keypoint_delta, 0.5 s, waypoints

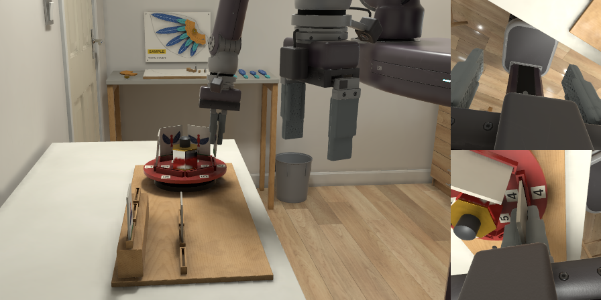R -20 329 1213, -9 99 -13, 99 10 7, 6. L 113 171 634, 0 100 0, -42 0 91, 94. Base. Camera 444, 0 28 96, 100 -1 0

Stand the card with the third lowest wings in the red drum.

R498507498506501500495500499 L500500500500500501500500501 B500500500
